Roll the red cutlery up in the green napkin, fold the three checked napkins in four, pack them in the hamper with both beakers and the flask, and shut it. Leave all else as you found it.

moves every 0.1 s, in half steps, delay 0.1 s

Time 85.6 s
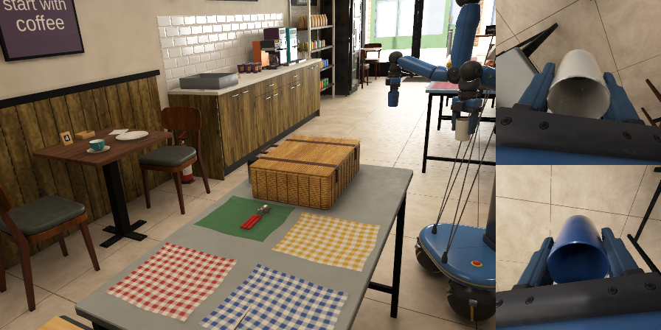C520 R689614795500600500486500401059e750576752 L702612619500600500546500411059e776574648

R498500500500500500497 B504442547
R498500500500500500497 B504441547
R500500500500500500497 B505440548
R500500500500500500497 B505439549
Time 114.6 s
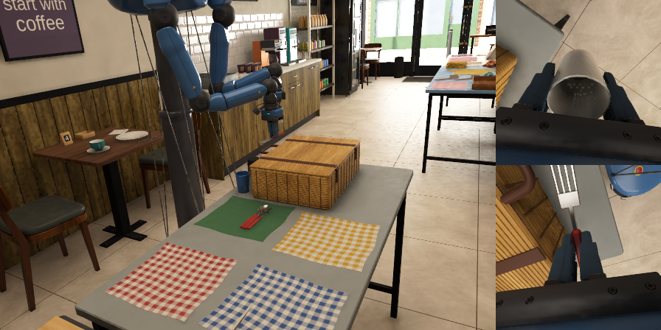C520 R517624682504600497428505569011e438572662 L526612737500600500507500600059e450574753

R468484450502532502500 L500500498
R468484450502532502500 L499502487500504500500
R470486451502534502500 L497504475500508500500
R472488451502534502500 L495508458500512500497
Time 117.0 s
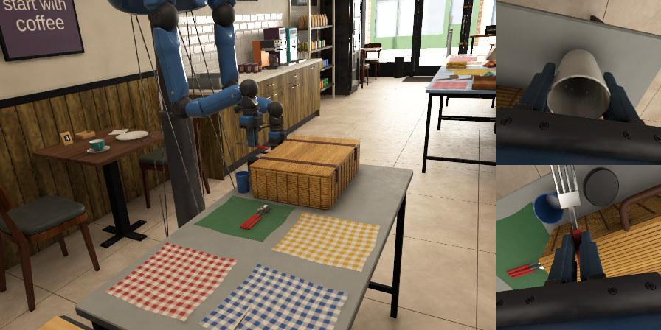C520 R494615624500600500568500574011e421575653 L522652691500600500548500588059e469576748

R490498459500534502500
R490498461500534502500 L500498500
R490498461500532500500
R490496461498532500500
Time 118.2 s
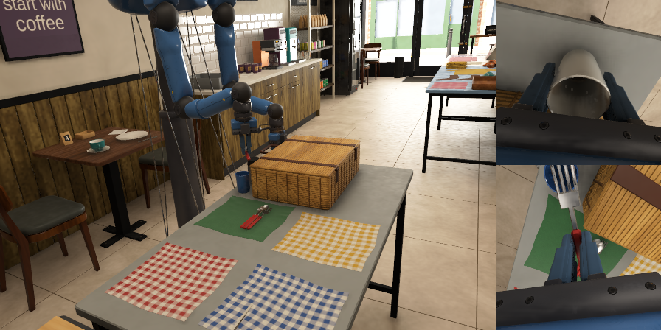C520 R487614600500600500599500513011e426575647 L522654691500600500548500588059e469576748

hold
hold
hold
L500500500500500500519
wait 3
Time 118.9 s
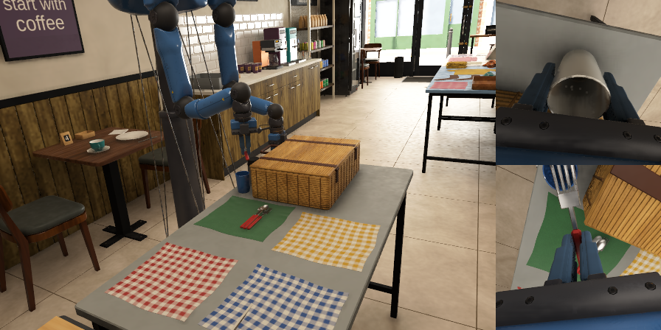C520 R487614599500600500599500510011e426575647 L522654691500600500548500588059e469576748

hold
hold
hold
hold
L500488500
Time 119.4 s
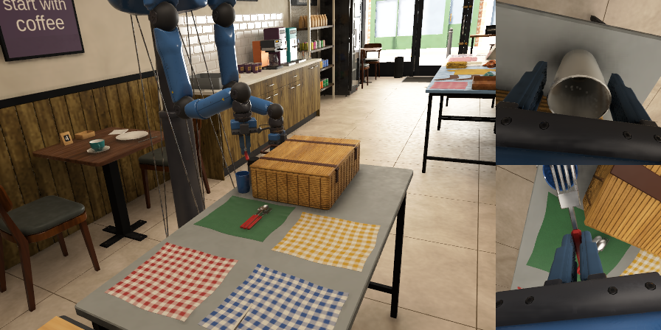C520 R487614599500600500599500510011e426575647 L522654691500600500548500588078e469576748

L500474500
L500460502
L498448502500500500497
L498438498
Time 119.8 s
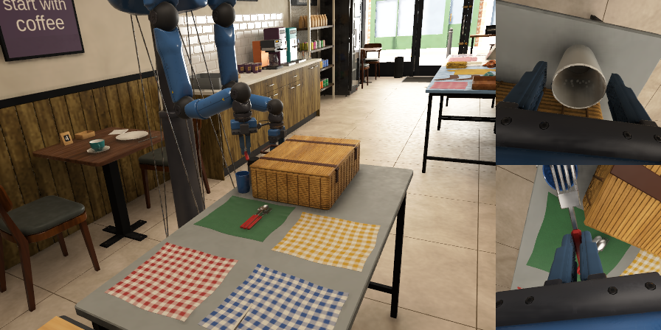C520 R487614599500600500599500510011e426575647 L522647691501600500548500588078e468576749

L502430490
L504426480
L506426471502500502484
L508430463
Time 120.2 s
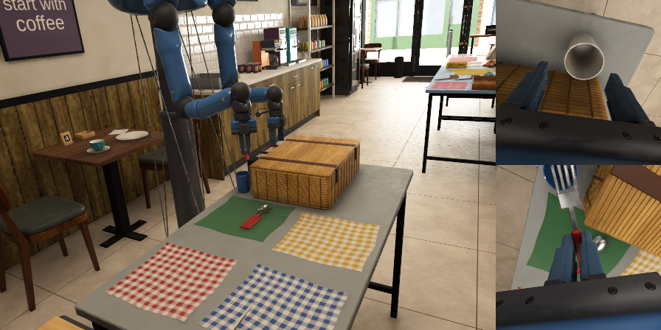C520 R487614599500600500599500510011e426575647 L522631688501600500548500588069e468576749

L509436457500500500491
L508444461
L507454469500500500497
L503468476
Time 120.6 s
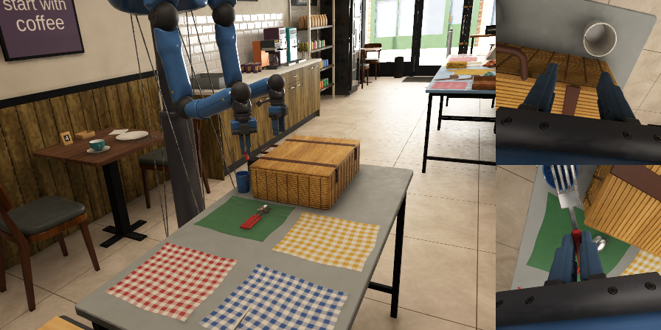C520 R487614599500600500599500510011e426575647 L524618680500600500548500588049e474575742

L503480484
L501490494
hold
hold
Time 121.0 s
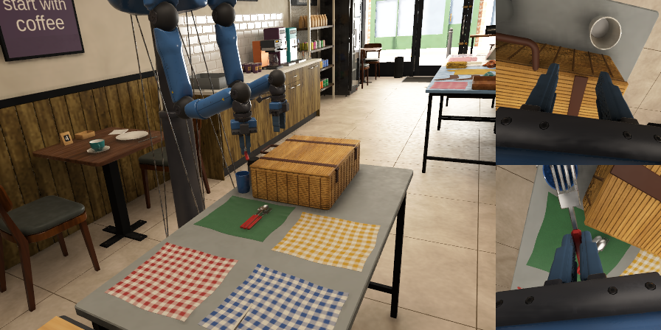C520 R487614599500600500599500510011e426575647 L525614677500600500548500588050e476575738

hold
B500498500
L500500500 B501493500
R500500500 B502486500
R498502498502500500500 B502478500
B503470500
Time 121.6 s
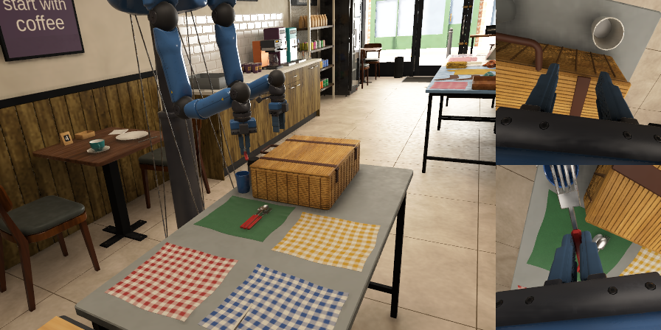C520 R486614597500600499599500510011e425575644 L524614675500600499548500588050e475575735

B504464500
B505458501
B505453501
B506449501
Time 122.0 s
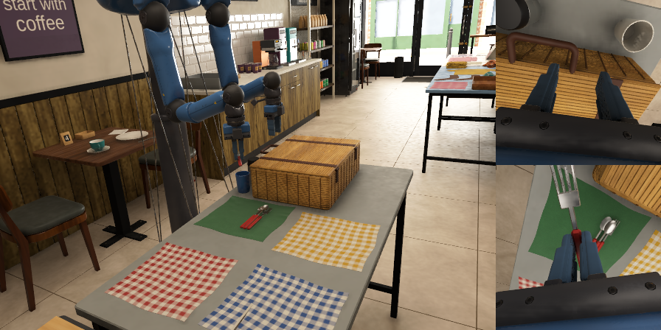C520 R480614582500600500599500510011e419575630 L517614660500600500548500588050e469575721

B506446500
B506443500
B506441500
B507440501
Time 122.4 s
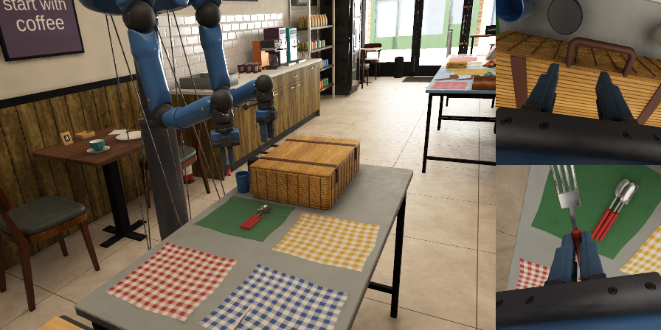C520 R471614560500600500599500511011e409575608 L508614638500600500548500588050e460575699

B507439501
B507440501
B506443500
B506446500
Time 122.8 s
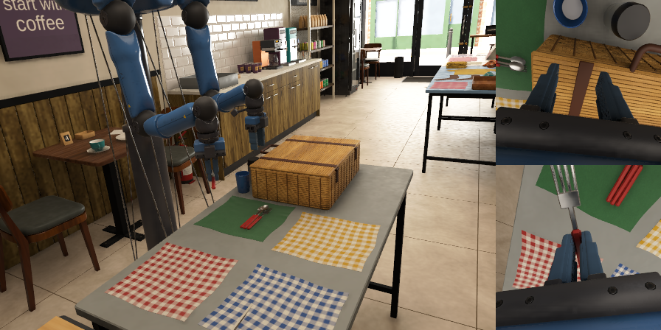C520 R460614535500600500599500511011e399575582 L498614613500600500548500588050e449575674

B505449500
B505453501
B505459501
B504465500
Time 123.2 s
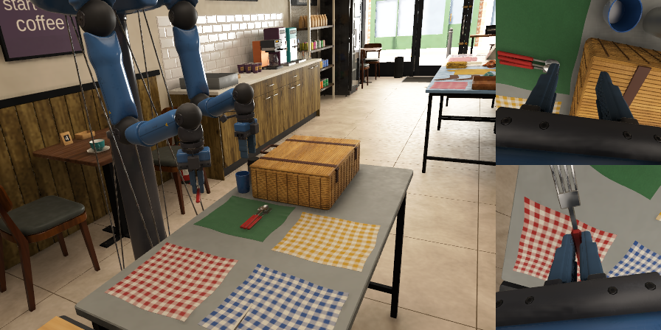C520 R451614514500600500599500511011e390575561 L489614592500600500548500588050e440575653

B503471500
B502478500
B502485500
B501493500
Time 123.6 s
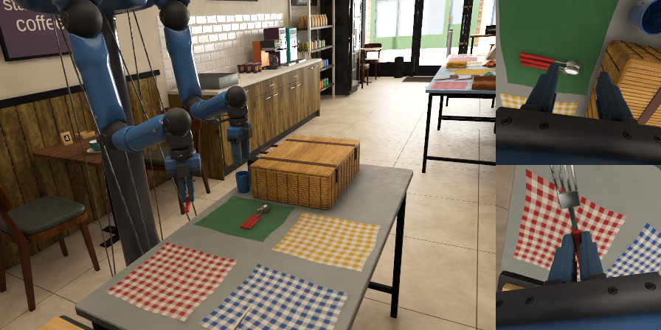C520 R446615501500600501599500511011e385575549 L483614579500600500548500588050e435575640

hold
hold
hold
hold
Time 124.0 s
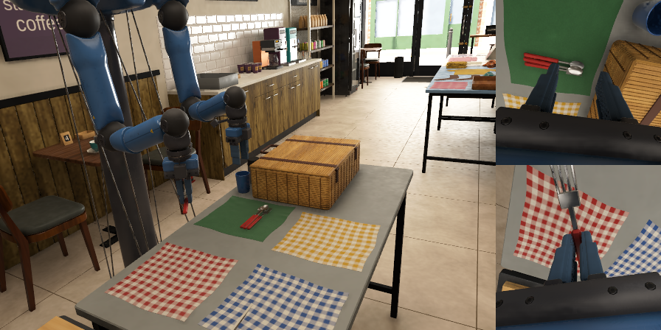C520 R446614500500600500599500511011e384575547 L483614578500600500548500588050e434575639

hold
R500502498
R507504508500504500500 L502500500
R516508520500506500500 L507500506
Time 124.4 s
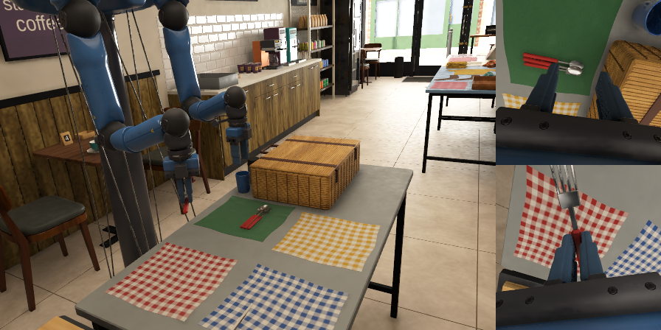C520 R446615500500600500599500510011e385575547 L483614578500600500548500588050e434575639

R527514534500510500500 L510500510
R538520545500516500500 L512500513
R546526555500520500500 L512498513
R550530562500522498500 L514498513
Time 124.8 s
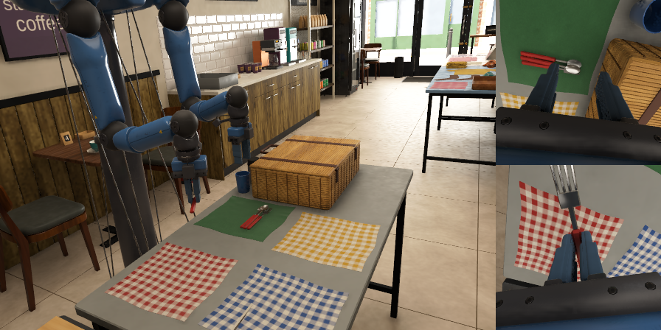C520 R452618507500600500600500502011e385575548 L485614580500600500548500588050e435575639

R554532565500522498500 L517500516
R556532565500524500500 L521500519500500500497
R557532567500524500500 L524500519500500500497
R557532567500524498500 L528500522
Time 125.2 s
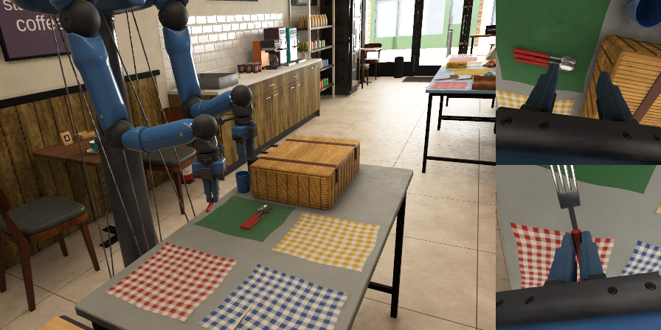C520 R465626522499600500598501483011e392574550 L489614584500600500548500588050e436575640

R556532565500524498500 L530500525
R555532567502524498500 L529498527
R555532567502524498500 L529498527
R554532565500522498500 L527500526
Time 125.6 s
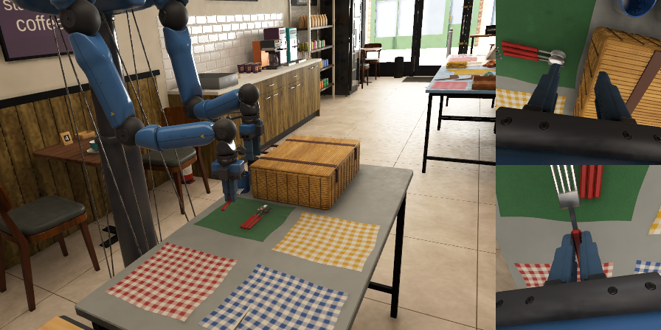C520 R476632536500600500594500467011e398572551 L495614588500600500548500588047e437574640

R551536560500520498500 L526500524
R544538554500516500500 L526500522
R530542541500510500500 L524500519502502500500
R519544528 L521498519502502500497
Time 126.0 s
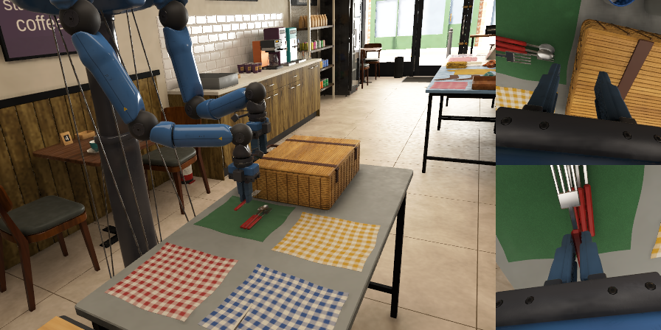C520 R487641549500600500588500453011e409568554 L501614594500600500548500588047e439574640

R510542519 L517498516
R508538512 L514500513
R503534507 L510500510
R502530502 L509498508
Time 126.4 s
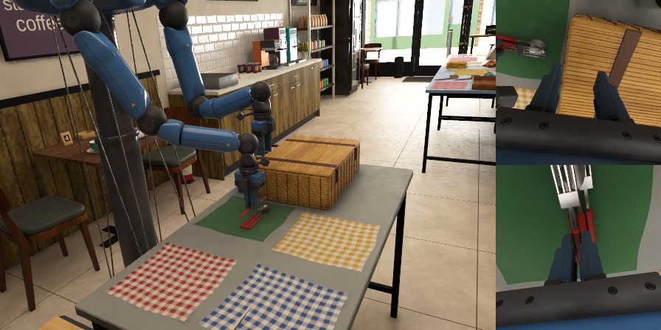C520 R491651554500600500587500452011e416565555 L506614598500600500549500587044e441574640

R500526500 L507498506
R500520500 L505500505
R498512500 L503500503
hold
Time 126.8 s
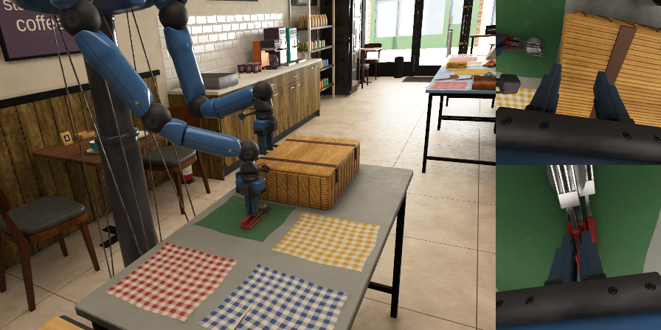C520 R491657554500600500587500452011e419564555 L507614599500600500549500587044e441574640

hold
hold
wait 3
R502498502 L500500502
hold
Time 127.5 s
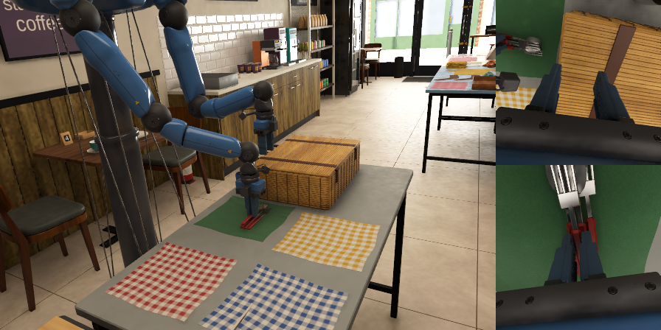C520 R491657554500600500588500452011e418564555 L507614599500600500549500587044e441574640

hold
hold
R500500500500500500510
R500500500500500500509
hold
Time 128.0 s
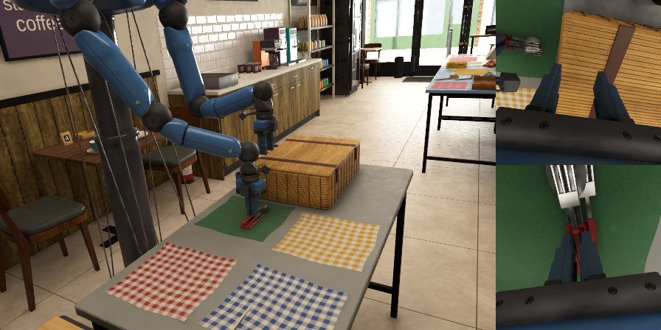C520 R491657554500600500587500452011e419564555 L507614599500600500549500587044e441574640

hold
hold
hold
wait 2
R498486500
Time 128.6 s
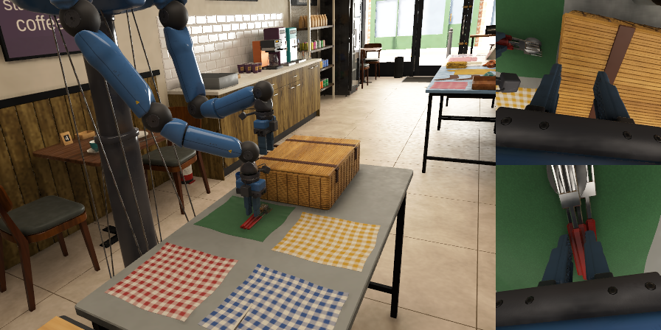C520 R491657554500600500587500452020e419564555 L507614599500600500549500587044e441574640

R500472500
R501458496500494500500
R502450492500486500503
R503456484500478500500
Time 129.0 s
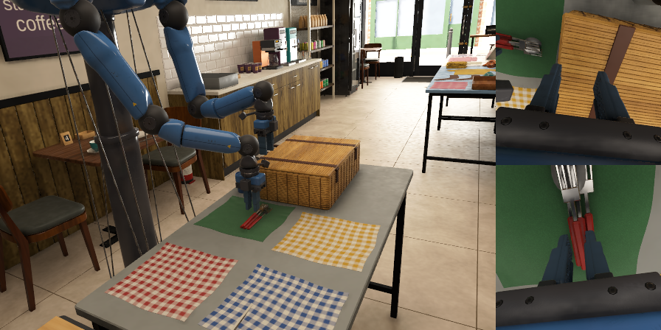C520 R491650554500600500589500455020e416565555 L507614599500600500549500587044e441574640

R504470480500472500504
R508480479500468500500
R508484479500466500500
R507484477500466500500 L503500497
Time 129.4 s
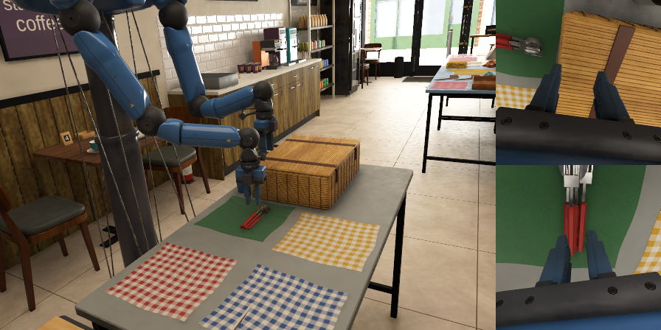C520 R492643550500600500597500475024e414566554 L507614599500600500549500587044e441574640

R507484479500468500504 L508500493
R507484479500468500500 L511500488
R507484479500468502500 L515502485
R507484479500468500500 L518504481
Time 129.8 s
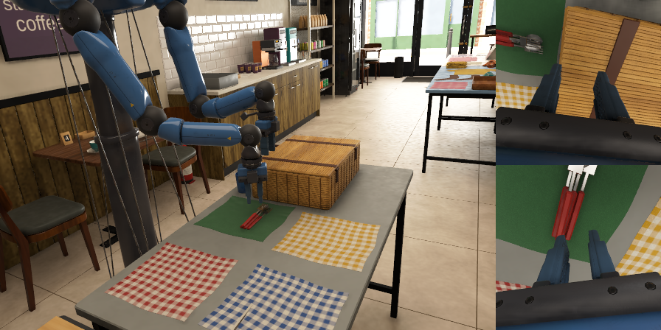C520 R494640545500600500600500501028e415565552 L509614597500600500549500587044e443573639

R508484479500466500503 L523504476
R507486479500468500500 L526504473
R507484477500468500500 L529506469
R507484479500468500500 L528508463
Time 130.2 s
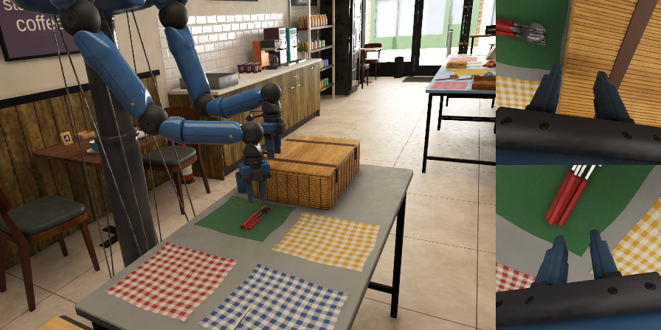C520 R495637540500600500597500526031e417564550 L514616592500600501549500587044e448572635

R507484479500468500504 L525510458
R507484479500466500500 L520512455
R507484479500466500500 L516514454
R507484479498468500500 L510516453
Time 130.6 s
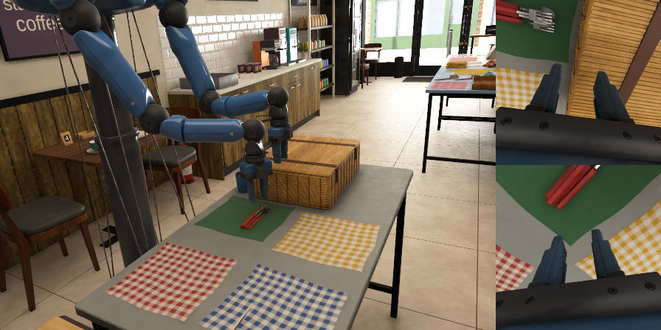C520 R497633535500600501587500550035e419563548 L520618582500600501549500587044e455568629

R507484479498468500503 L506516452
R507484479500468500500 L505516456
R507484479500468500500 L504514460
R507484479500468500500 L503512466
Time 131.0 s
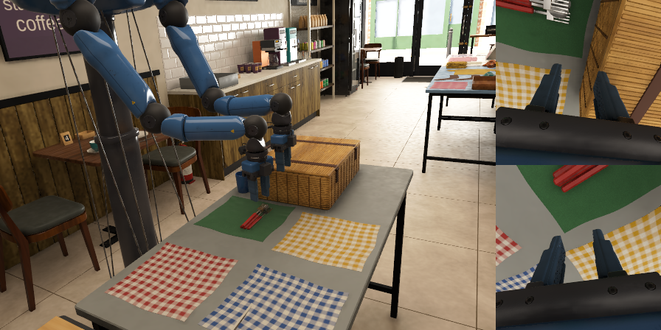C520 R499630530500600500572500570038e420562546 L521622572500600501549499587044e459565623

R507484479500468500503 L502512470
R506488483500472500500 L501510476
R503490486500478500500 L500506482
R502492490500484500500 L501504486
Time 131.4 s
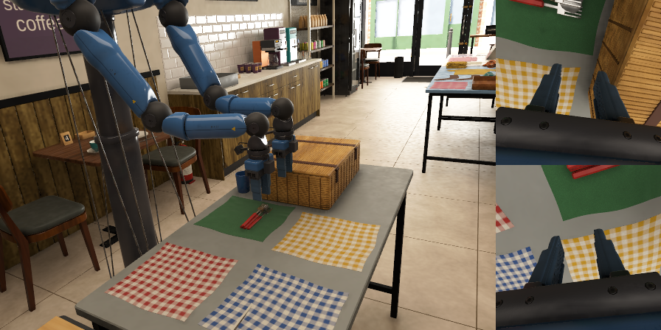C520 R500627526500600500554499584041e422561544 L522625566500600501549499587044e462562618

R503494495500490500500 L500502490
R500496498
L500500500
hold
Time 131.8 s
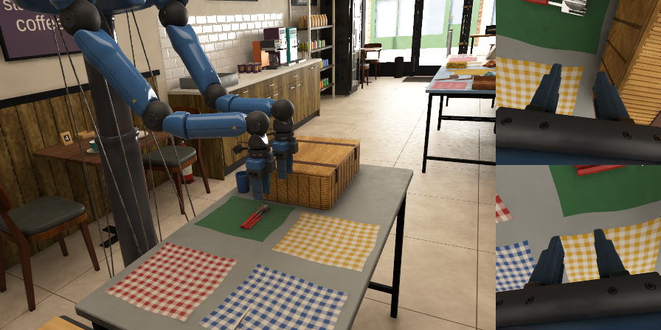C520 R500626525500600500549499587041e423560544 L522625564500600501549500587044e462561617

hold
R500500500
R500508500e502508500 L500508500e500510502
R500522500e502522500 L500522500e500524502
R500536500e502536500 L500536500e500536502
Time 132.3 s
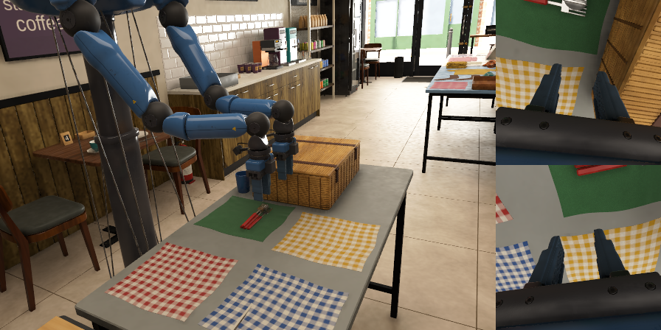C520 R500627525500600500549500587041e423561544 L522627564500600500549500587044e463561617

R500546500e502540500 L500546500e500542500
R500552500e502540500 L500552500e500542500
R500546500e502540500 L500546500e500540500
R500538500e500540500 L500538500e500540500
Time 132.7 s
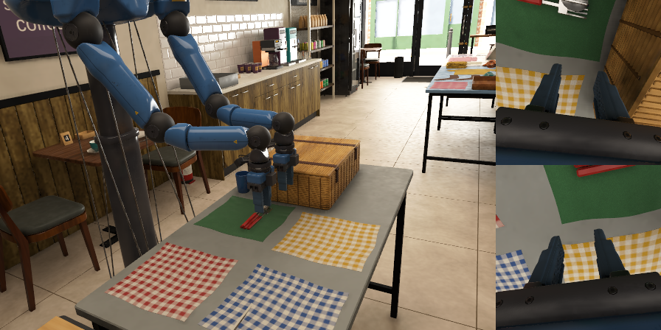C520 R500638525500600500549500587041e423569544 L522638564500600501549500587044e463570617

R500536500e500540500 L500536500e500540502
R498538500e500540500 L500538500e500542502
R498540500e500540500 L500540500e500542502
R500540500e500540500 L500538500e498542502
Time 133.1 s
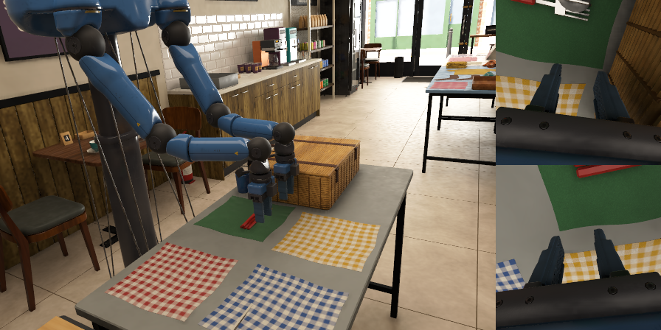C520 R500646525500600500549500587041e423578544 L522646564500600500549500587044e463579617

R500530500e500540500 L500530500e498542502
R500514502e500528502 L500514500e498530502
hold
hold
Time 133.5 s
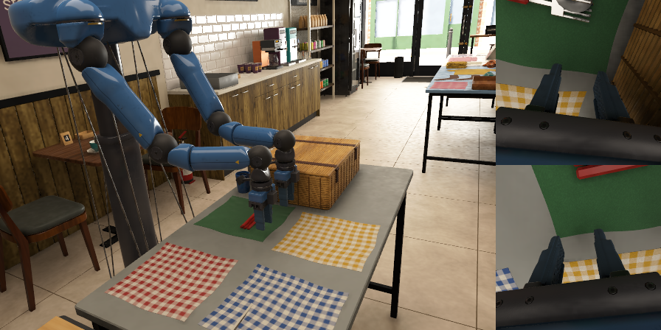C520 R501652525500600500549500587041e423586544 L522652564500600500549500587044e463587617

hold
hold
R500510498 L502512500
R500522498 L502524500
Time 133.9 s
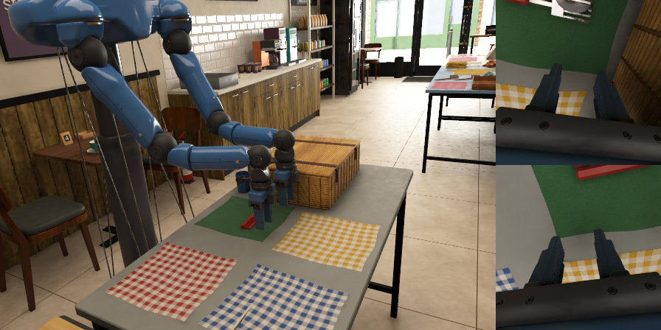C520 R500652525500600500549500587041e423586544 L522652564500600500549500587044e463587617

R500532500 L504532501
R500534500 L506534501
R500530500 L504530501
R500522500 L502522500
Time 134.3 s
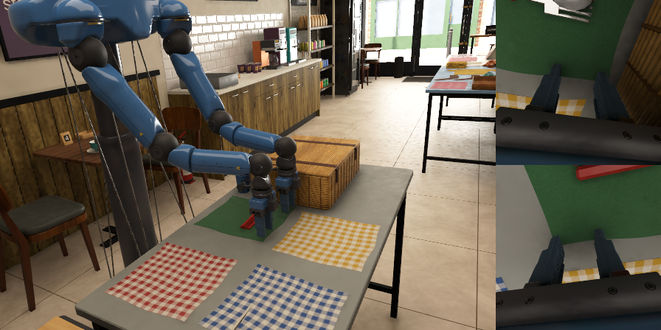C520 R500659525500600500549500587041e424586543 L523659564500600501549500587044e464586616

R500514500 L500516500
R500510500 L500510500
L500506500
L500506502500500500497
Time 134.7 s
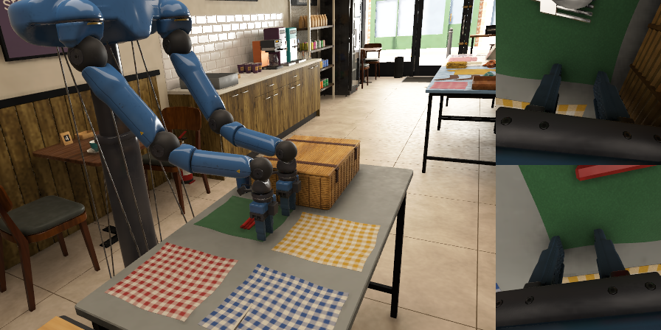C520 R501661525500600500549500587041e425585543 L523661564500600500549500587044e465585615

hold
hold
L500506502500500500509
hold
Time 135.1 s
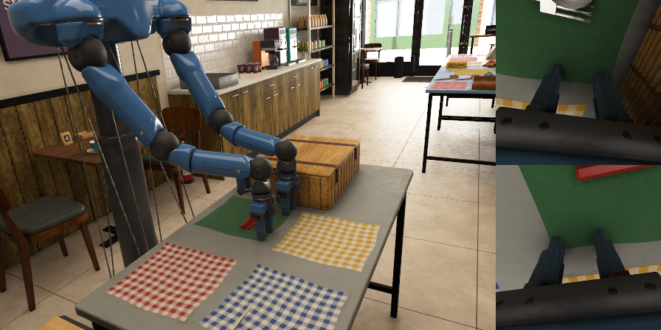C520 R501661525500600500549500587041e425585543 L523661564500600500549500587041e465585615

hold
hold
hold
hold
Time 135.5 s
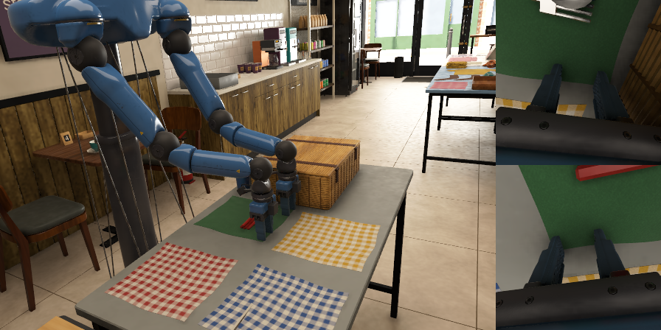C520 R501661525500600500549500587041e425585543 L523661564500600500549500587043e465585616

hold
R502504502500500500495 L498506500500500500494
R503504505500500500490 L497506497500500500490
R503504505 L495506495500500500490
R503504505500500500490 L495506495500500500490
R503504507500500500490 L495506495502500502490
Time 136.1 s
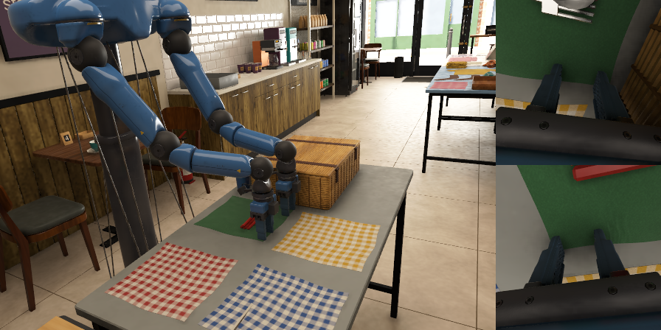C520 R501661525500600500549500587035e425585543 L523661564501600500549500587038e464585615

R503504507502500500490 L495506495502500502490
R503504507502498500494 L497506495500500500490
R503504507500498500492 L497506495500500500490
R503504507 L495506495
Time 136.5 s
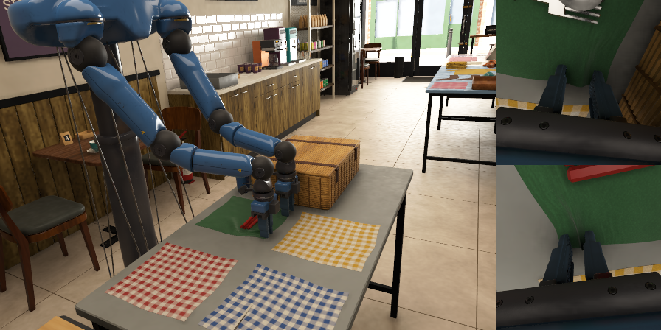C520 R502661527500600500549500587019e426584544 L522661562500600500549500587033e465585614

R503504507500500500493 L495506493
R504504509500500500493 L494506491
R504504509500500500495 L492506490
R503504507 L493506494500500500490
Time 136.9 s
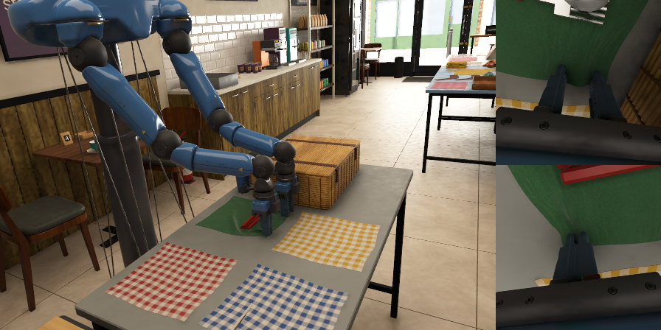C520 R502661528500600500548500587003e426584544 L522661561500600500549500587029e465584614

L496506499500500500490
L498506500500500500490
L500506500500500500493
L500506500500500502494
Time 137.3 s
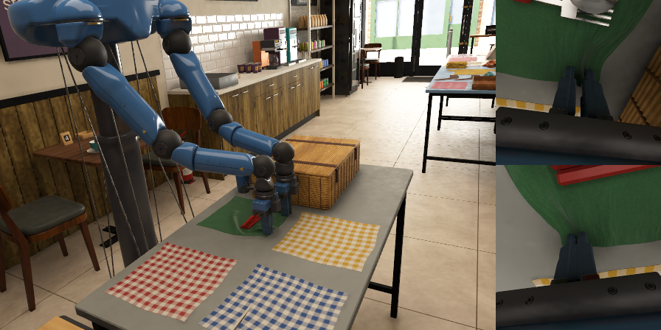C520 R503661529501600500548500587002e427584545 L521661560501600500549500587013e464585613

hold
hold
R502494500498500498500 L498496502499500496500
R500484500497500493500 L497486503497500493500
